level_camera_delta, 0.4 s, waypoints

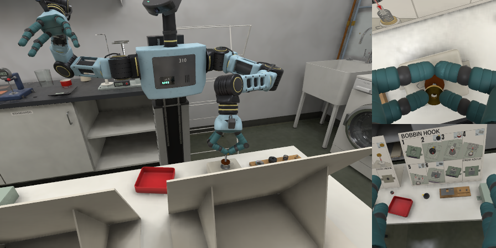R -399 41 625, 23 51 -83, -97 14 -18, 112, tips 19 -66 131, 19 66 131, -19 66 131, -19 -66 131. L 116 383 509, -3 93 -37, -100 0 8, 0, tips 19 8 107, 19 -7 105, -19 -13 109, -19 14 109. Base. Camera 485, -2 46 89, 100 4 0

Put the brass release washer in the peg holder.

R500500500 L647494534500454500501t500500499i500500500m500507496r500493496 B500500500
